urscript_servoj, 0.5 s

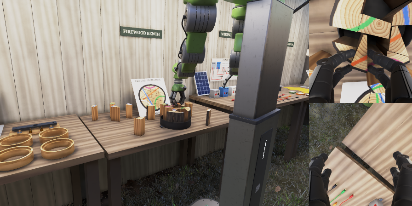R joints 62 -14 74 53 118 150 20, 276 -569 252, 0 0 -100, 81 58 0, 126, tips 18 -74 147, 18 74 147, -18 74 147, -18 -74 147. L joints -41 35 13 44 143 114 79, 492 -168 133, -3 1 -100, 26 97 0, 21, tips 18 19 147, 18 -17 146, -18 -25 146, -18 23 146. Torso joints 806. Base. Camera -432 888 484, 72 -65 -25, -66 -75 2
servoj([1.0875, -0.2393, 1.2890, 0.9316, 2.0567, 2.6235, 0.3483]) # right
rq_move(0) # right
set_thumb([0.018, -0.074, 0.147]) # right
set_index([0.018, 0.074, 0.147]) # right
set_middle([-0.018, 0.074, 0.147]) # right
set_ring([-0.018, -0.074, 0.147]) # right
servoj([-0.7193, 0.6152, 0.2326, 0.7599, 2.4961, 1.9932, 1.3715]) # left
rq_move(213) # left
set_thumb([0.018, 0.019, 0.147]) # left
set_index([0.018, -0.017, 0.146]) # left
set_middle([-0.018, -0.025, 0.146]) # left
set_ring([-0.018, 0.023, 0.146]) # left
set_torso([0.806])
set_base([0.000, 0.000, 0.0000])

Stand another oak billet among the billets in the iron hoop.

servoj([-0.7192, 0.6157, 0.2334, 0.7598, 2.4952, 1.9945, 1.3706]) # left
rq_move(184) # left
set_thumb([0.018, 0.025, 0.146]) # left
set_index([0.018, -0.026, 0.146]) # left
set_middle([-0.018, -0.028, 0.146]) # left
set_ring([-0.018, 0.026, 0.146]) # left
